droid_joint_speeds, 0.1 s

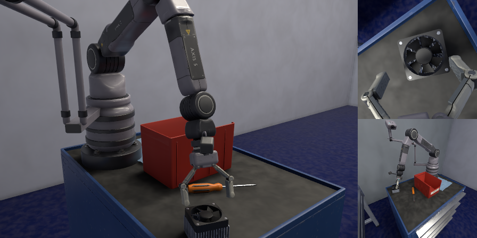R joints 50 56 104 -86 7 -75, 304 -405 74, 12 -33 -94, -94 -34 0, 88. Camera 256 -968 404, -2 97 -26, 100 2 -1

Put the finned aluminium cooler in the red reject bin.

[0.06, 0.27, -0.21, -0.60, -0.01, 0.55, 0.04]
